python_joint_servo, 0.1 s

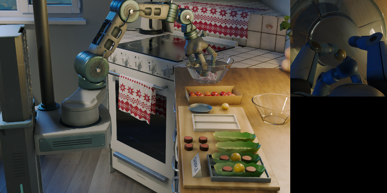R joints -69 49 29 78 15 52 101, 639 278 56, 38 -3 -92, -9 -100 0, 23, tips 0 -16 157, 39 0 158, 0 25 159, 23 0 98. Torso joints 528. Base. Camera 14 -1456 566, 19 92 -33, 98 -20 0
arm.servo_j([-1.199, 0.850, 0.499, 1.359, 0.265, 0.907, 1.771])
arm.gripper.move(0.023)
arm.move_thumb(0.000, -0.016, 0.157)
arm.move_index(0.039, 0.000, 0.158)
arm.move_middle(0.000, 0.025, 0.159)
arm.move_ring(0.023, 0.000, 0.098)
torso.move(0.528)
base.move(0.000, 0.000, 0.000)

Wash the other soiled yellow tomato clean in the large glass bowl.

arm.servo_j([-1.133, 0.813, 0.543, 1.291, 0.256, 0.932, 1.748])
arm.gripper.move(0.008)
arm.move_thumb(0.000, -0.015, 0.157)
arm.move_middle(0.000, 0.022, 0.158)
